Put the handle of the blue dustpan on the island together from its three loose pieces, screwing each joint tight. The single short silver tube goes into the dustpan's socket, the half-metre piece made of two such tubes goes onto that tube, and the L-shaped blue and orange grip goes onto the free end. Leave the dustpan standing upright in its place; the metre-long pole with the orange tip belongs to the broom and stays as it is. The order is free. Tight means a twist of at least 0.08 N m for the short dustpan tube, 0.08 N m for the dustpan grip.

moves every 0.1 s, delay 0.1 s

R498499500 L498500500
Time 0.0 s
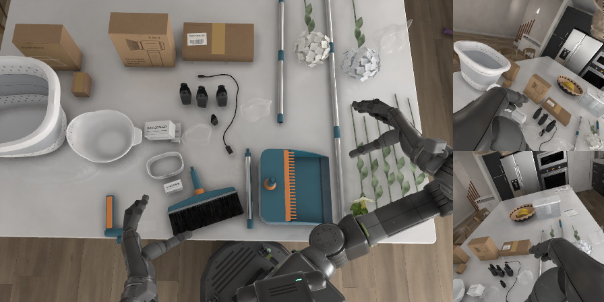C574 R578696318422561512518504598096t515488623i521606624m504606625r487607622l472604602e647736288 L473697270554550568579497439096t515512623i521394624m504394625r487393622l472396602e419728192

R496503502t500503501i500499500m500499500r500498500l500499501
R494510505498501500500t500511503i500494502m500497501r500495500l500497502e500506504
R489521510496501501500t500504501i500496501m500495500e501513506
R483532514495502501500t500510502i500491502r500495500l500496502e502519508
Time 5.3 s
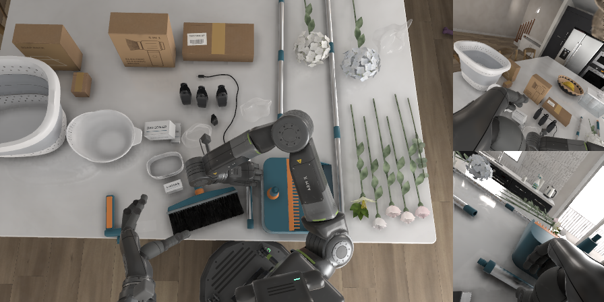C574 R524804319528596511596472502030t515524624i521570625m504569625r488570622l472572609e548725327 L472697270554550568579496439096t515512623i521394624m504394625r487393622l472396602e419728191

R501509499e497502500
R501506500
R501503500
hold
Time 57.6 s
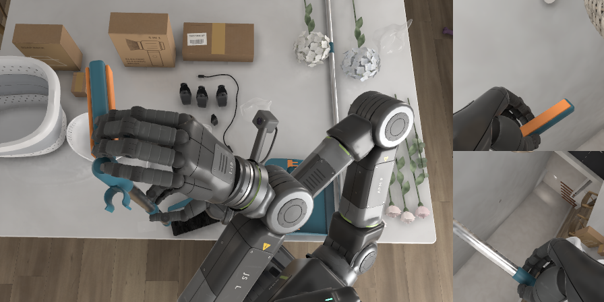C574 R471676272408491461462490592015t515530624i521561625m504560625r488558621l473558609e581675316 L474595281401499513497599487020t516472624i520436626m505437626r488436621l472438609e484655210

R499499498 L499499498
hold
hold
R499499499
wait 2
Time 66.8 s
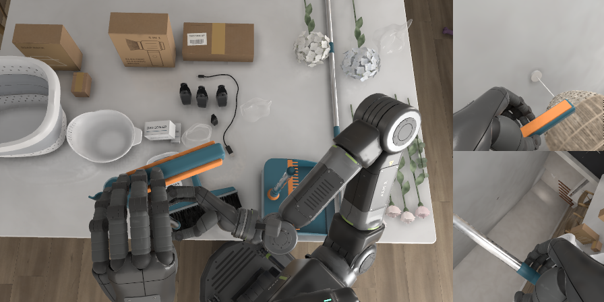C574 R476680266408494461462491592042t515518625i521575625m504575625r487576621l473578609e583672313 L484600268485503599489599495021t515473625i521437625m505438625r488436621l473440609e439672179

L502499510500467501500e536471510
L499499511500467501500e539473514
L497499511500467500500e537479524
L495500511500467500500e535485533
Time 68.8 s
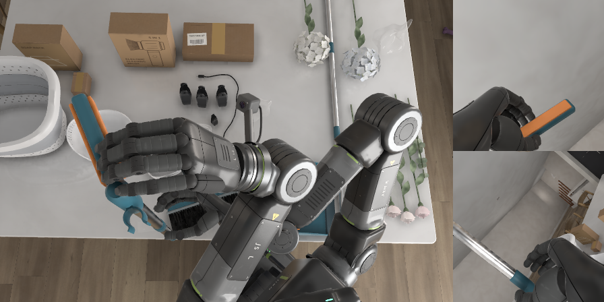C574 R477680266408494461462491592038t515520625i521574625m504574625r487574621l473576609e583672313 L474599275402502481504599489021t515473625i522437625m503438625r488436621l473439609e490659219

R498500500
hold
R498500499
hold
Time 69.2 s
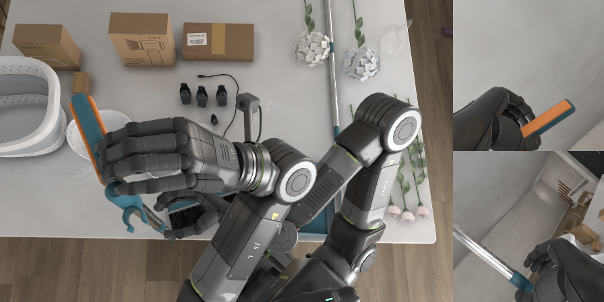C574 R476680267408494461462491592038t515520625i521574625m504574625r487574621l473576609e583672313 L473599275402502481505599489021t515473625i522437625m503438625r488436621l473439609e490659219

hold
hold
hold
hold
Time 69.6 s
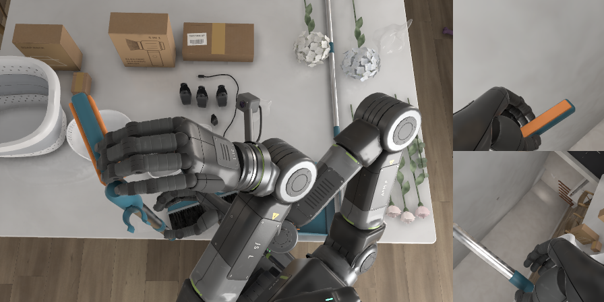C574 R476680267408494461462491592038t515521625i521574625m504574625r487574621l473576609e583672313 L474599275402502481505599489021t515473625i522437625m503438625r488436621l473439609e490659219

R497499497t500501500i500498500m500498500r500498500l500499500
R494499495t500505499m500499500r500496500l500497500
R493499494t500503500m500498500r500498500l500498500
R494499495t500504499i500499500m500499500r500498500l500498500
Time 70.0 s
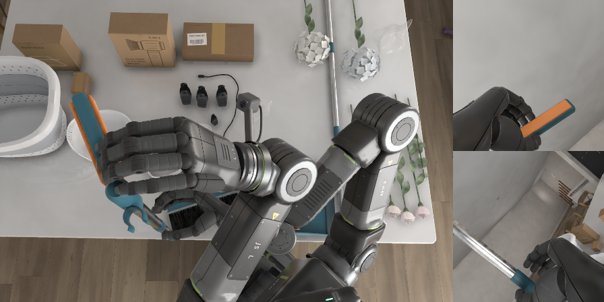C574 R475680266408494461462491592034t515523624i521572625m504573625r487572621l473574609e582671313 L474599275402502481505599489021t515473625i522437625m503438625r488436621l473439609e490659219

Rt501511498i500494499m500497499
Rt500501500i500499500m501500500
R500500499t500506499i500496500m500498500r500496500l500495500
Rt501511497i500494499m500496500r500495500l500494500
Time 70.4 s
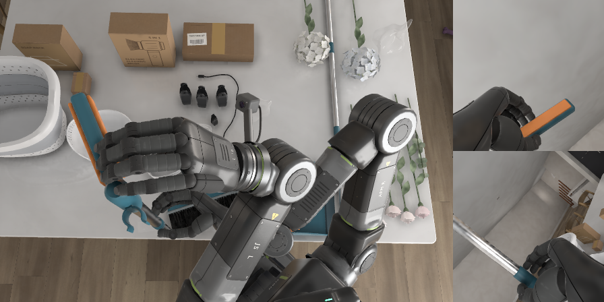C574 R474680265408494461462491592026t515529624i521569625m504571625r487570621l473572609e580671312 L474599275402502481504599489021t515473625i522437625m503438625r488436621l473440609e490659219

Rt502519494i500490497m500494498
Rt502516495i500491498m500494499r500496500l500497500
Ri499489497m500495499l500498500
Rt501513496
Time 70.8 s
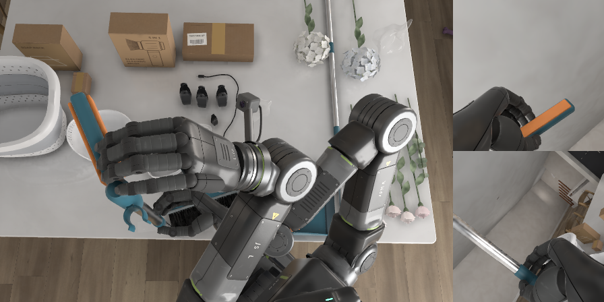C574 R474680265408494461462491592016t516536622i521566625m504567624r487565621l473567609e580671312 L474599275402502481504599489021t516473625i522437625m503438625r488436621l473440609e490659219

Rt501514495i499488497m500495499r500498500l500498500
Rt501515495r500498500
Ri500488497r500497500l500498500
hold
Rt501517494m500495498r501497499l500498500
R498499498
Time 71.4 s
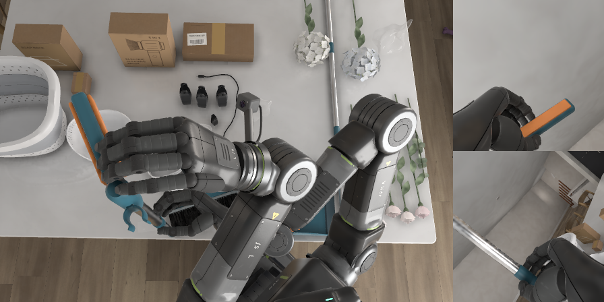C574 R474680265408494461462491592015t516535623i521565625m504565625r487563622l473564609e580671312 L474599275402502481504599489021t516473625i522437625m503438625r488436621l473440609e490659219

hold
hold
hold
L500499498499505500500
L502500498499511499500
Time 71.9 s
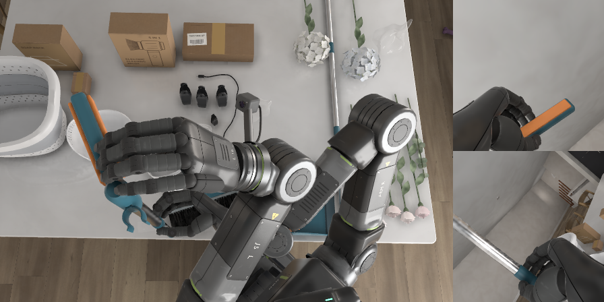C574 R474680265408494461462491592015t516535623i521565625m504565624r488563622l473562609e580670312 L473599275402502481504599489021t516473625i522437625m503438625r488436621l473440609e490659219

L502499496500515499500
L503499495500518499500
R500499499 L503499495499520498500
L504500496499520498500
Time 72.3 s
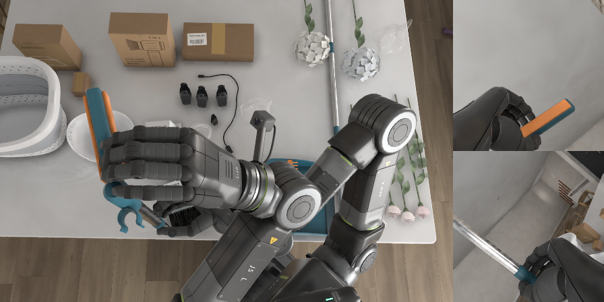C574 R474680265408494461462491592015t516535623i521565625m504565624r488563622l473562609e580670312 L475599275400503502503599488021t516473625i522437625m503438625r488436621l473440609e483657213

L504499496500519499500e479499483
R500499500 L504499496500519499500e478500483
L503499495500520499500e476502484
R500500499 L502499494500520499500
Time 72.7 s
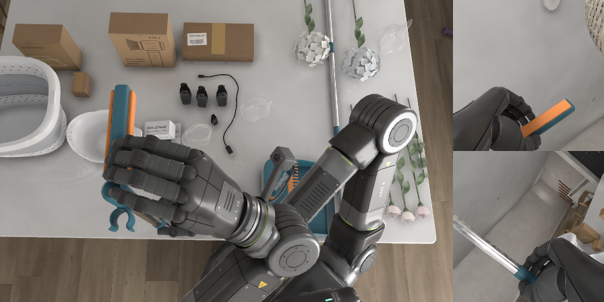C574 R474680265408494461462491592015t516535623i521565625m504565624r488563622l473562609e581671312 L477599275405505531501599486021t516473625i522437625m503438625r488436621l473440609e473656206

L501499494500520498500
R499499500 L501499494500520498500
R500499500 L501499494500520499500
L501499493500519499500
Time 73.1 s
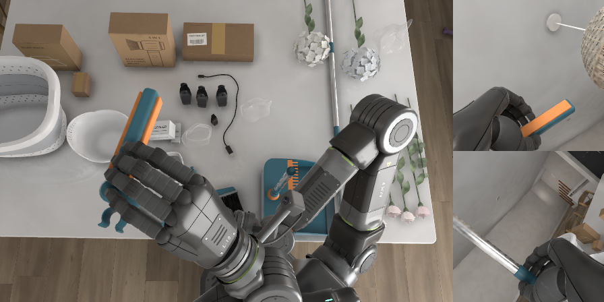C574 R474680265408494461462491592015t516535623i521565625m504565624r488563621l473562609e581671312 L479599274418507557499599487021t515473625i522437625m503438625r488436621l473440609e463659201

L501499493500519499500e476511488
R500499500 L500499493500520499500e476512489
L500499493500520499500e476515491
R500500500 L499500493500520499500e477516493
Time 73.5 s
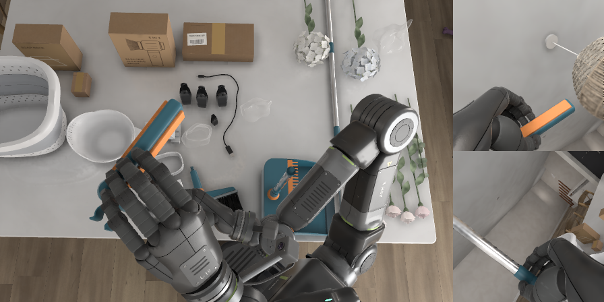C574 R475680265408494461462491592015t516535623i521565625m504565624r488562621l473562609e581671312 L481599272438507578496599488021t515473625i522437625m503438625r488436621l473440609e452664196

L499499494500520500500
R501499501 L500499494500520500500
L500499494500520499500
L500499494500519500500
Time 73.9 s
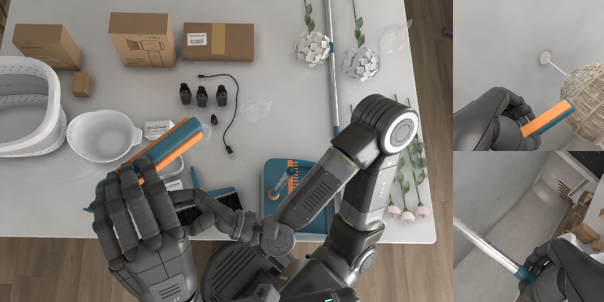C574 R475680265408494461462491592015t516535623i521565625m504565624r488562621l473562609e582671312 L482599270464507593493599489021t516473625i522437625m503438625r488436621l473440609e443671194

L500499494500519500500
L499500494500520500500e484517497
R501499500 L499500494500520500500e486516497
L498499494500520500500
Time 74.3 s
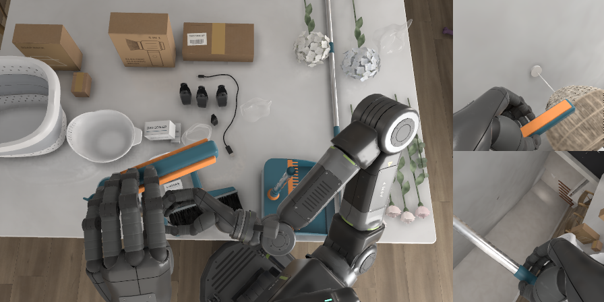C574 R475680265408494461462491592015t516535623i521565625m504565624r488562621l473562609e582671312 L483599268492508599491599492021t515473625i522437625m503438625r488436621l473440609e436678193

R501499500 L498499495500520500500
L498499495500520500500t498480494i499511497m501503499l499502499
R501499501 L498500495500520500500
L497500495500520500500
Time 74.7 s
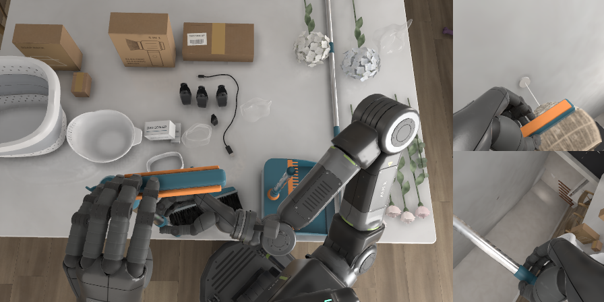C574 R475680266408494461462491592015t516535623i521565625m504565624r488562621l473562609e582671312 L483599265525507597488599495021t515473625i521437625m504438625r488436621l472440609e430686195

R502499500 L497499496500520500500
R502499500 L497499496500520499500
L498500497500520500500
R501500501 L498500497500520500500
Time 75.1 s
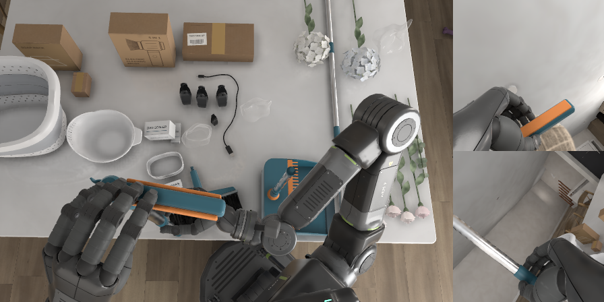C574 R476680266408494461462491592015t516535623i521565625m504565624r488562621l473562609e583671312 L482599263549507587488599499021t515473625i521437625m504438625r488436621l472440609e430691202

L497499497500520500500
R502499500 L496499497500520500500
L496499497500520500500
Rt500517493i500488496m501496499r499499500 L496499497500519500500l501501500
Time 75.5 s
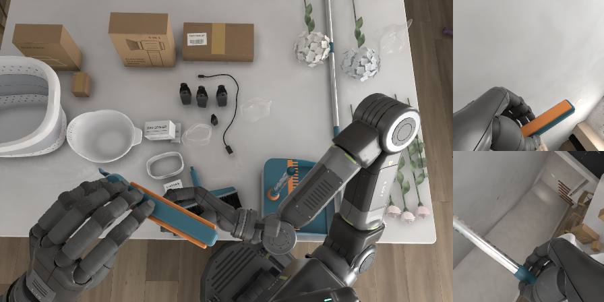C574 R476680266408494461462491592015t516535623i521565625m504565624r488562621l473562609e583672313 L481600261575507566489599503021t515473625i521437625m504438625r488436621l472440609e435696218

L496499497500519500500
L496499497500520500500
L495499498500520500500
L495499499500520500500
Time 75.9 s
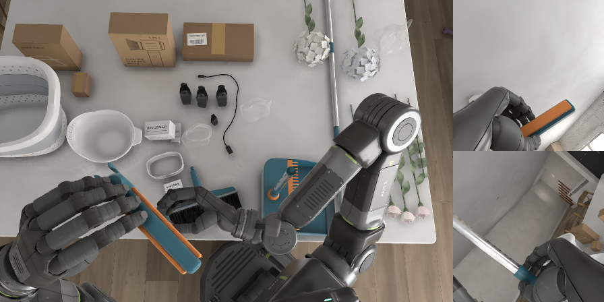C574 R476680266408494461462492592015t516535623i521565625m504565625r487563622l473562609e583671313 L479600259589507545490599505021t515473625i521437625m504438625r488436621l473439609e440695225

L495499499500520500500
L495499499500519500500
L496499500500519501500
L496499500500519501500e521470494
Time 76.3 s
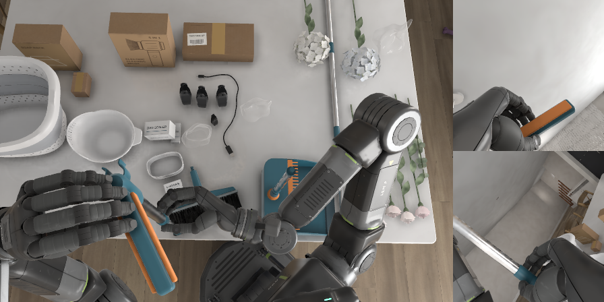C574 R476680266408494461462492592015t516535623i521565625m504565625r487563622l473562609e583671313 L477600258598506517492599508021t515473625i521437625m504438625r488436621l472439609e448690229

L497499499500516500500e519469490
Rt500517494r501497499 L496498499500510500500
L499499498500506500500e524468486
hold
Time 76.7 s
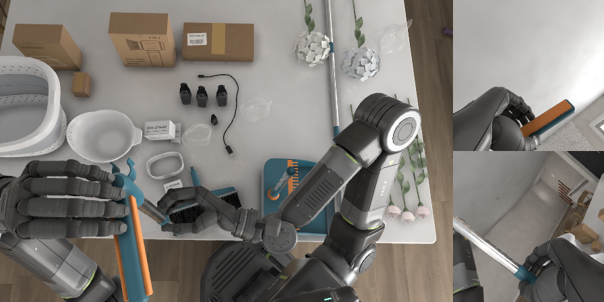C574 R476680266408494461462492592015t516535623i521565625m504565625r487563622l473562609e583672313 L475600259600507495494599510021t515473625i521437625m504438625r488436621l472439609e458676225

hold
hold
hold
hold
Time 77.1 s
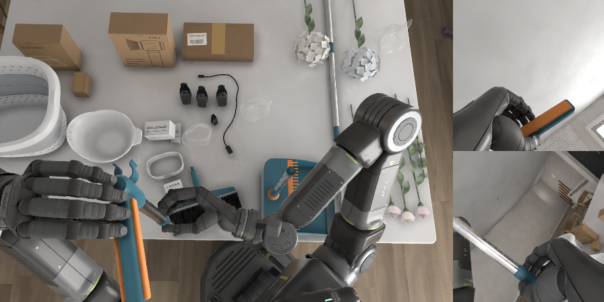C574 R476680266408494461462491592015t516535623i521565625m504565625r488562622l473562609e583671313 L475600258599507492494599510021t515473625i521437625m504438625r488436621l472439609e461672224

hold
R502499499 L502499498t499479493e505494497
Le506494496
L502499498
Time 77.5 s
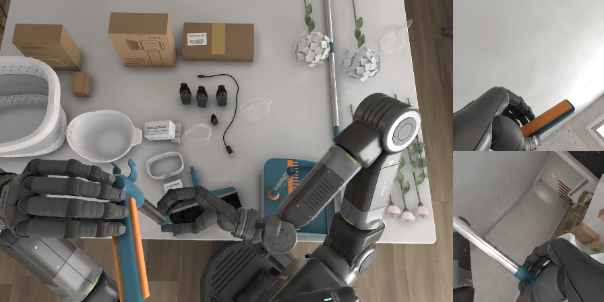C574 R476680266408494461462492592015t516535623i521565625m504565625r488562622l473562609e583672313 L475600258599507492494599510021t515473625i521437625m504438625r488436621l472439609e462672223

R501499498
hold
Rt500513496i499491498m500497499r500499500
Rt500505499i500497500m500499500
Rt500499500i500501500m500501500r500501500l500501500
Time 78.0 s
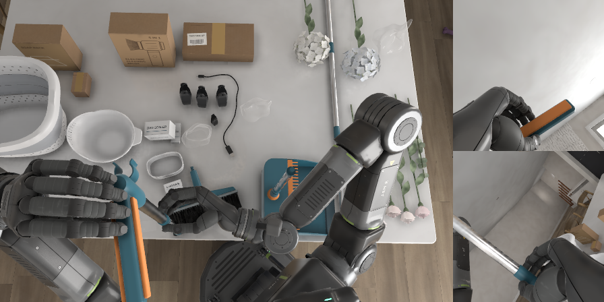C574 R476680266408494461462492592015t516535623i521565625m504565625r488562622l473562609e584672313 L476600258599507492494599510021t515473625i521437625m504438625r488436621l472439609e462671223

Rt500499500m500501500r500501500l500502500
Rt500498500i500502500m500502500r500502500l500503500
Ri500502500m500502500r500503500l500503500
Rm500502500 Lt500480494
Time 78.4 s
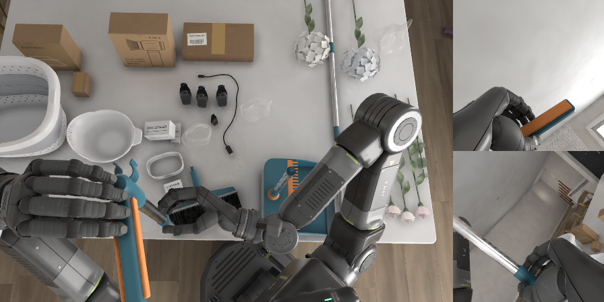C574 R476680266408494461462491592020t516532623i521567625m504567625r487564622l473565609e584672313 L476600258599507492494599510021t515473625i521437625m504438625r488436621l472439609e462671223

Rt500497500m500500499r500503500l500503500
Rt500494500i500501500m500501500r500504500l500506500
Rt500489501i500507500m500507501r500509500l500511500 L500498499500497500500e484518510
Rt500490501m500508501r500508500 L502499498500495500500e472536517
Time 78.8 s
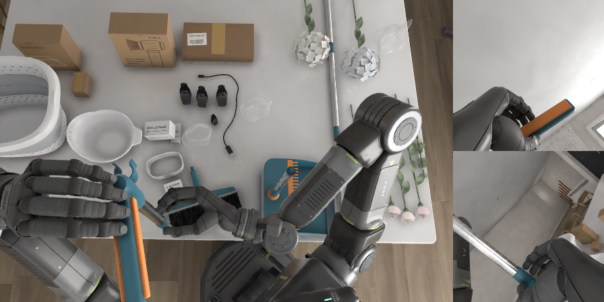C574 R476680266408494461462491592026t515528624i521569625m504568625r487569622l473570609e584672313 L476600258599507493494599510021t515473625i521437625m504438625r488436621l472440609e462671223

Rl499506500 L502501497501494500500e475534514
Rt500496500 L502500498501494500500
L502499497500493500500
L503499497500493500500
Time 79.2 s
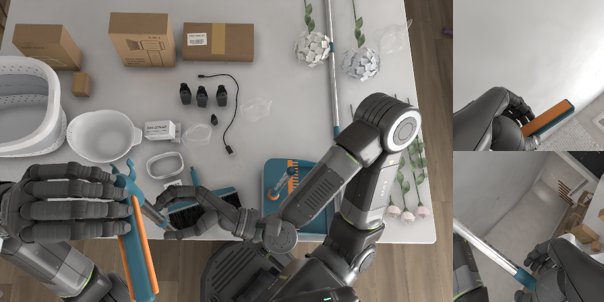C574 R476680266408494461462491592041t515519624i521575625m504575625r487576622l472578609e584671313 L476600258600507502493599510021t516473625i521437625m504438625r488436621l472440609e453683228

L506498496500486500500
L509499497500476500500
L509500497501470500500
L509500498501469500500
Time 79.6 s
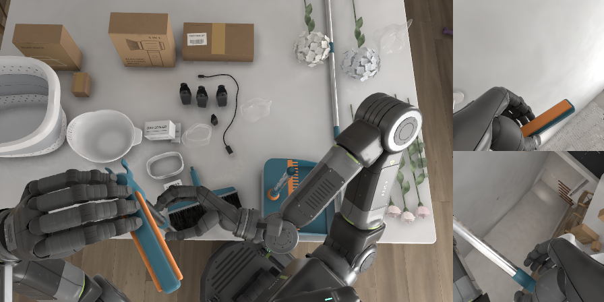C574 R476680266408494461462491592042t515518624i521575625m504575625r487576622l472578609e584672313 L479600259596507528490599507021t516473625i521437625m504438625r488436621l472440609e445691227

L510500499501470500500
L511499500500470500500
L511499502500470500500
L511499503500469500500
